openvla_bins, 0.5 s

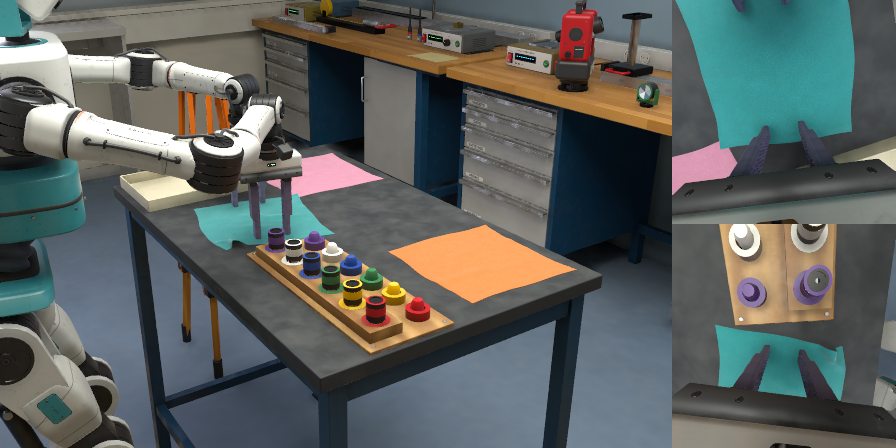R -135 13 1628, 2 92 39, -94 15 -31, 52. L -204 -58 1803, 1 92 39, -94 14 -31, 53. Base. Camera 628, -2 -92 -39

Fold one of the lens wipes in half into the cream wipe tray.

128 133 130 128 128 128 104 128 130 129 128 128 128 105 128 128 128
